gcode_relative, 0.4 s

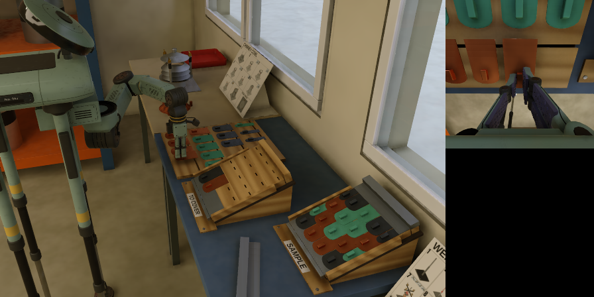R 517 -2 39, 0 0 -100, -6 -100 0, 11. Base. Camera 169 -1491 942, 29 81 -50, 94 -34 0

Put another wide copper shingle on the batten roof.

G91 G1 X1.7 Y-59.3 Z44.7 A-0.4 B-2.6 C0.0 S0.4
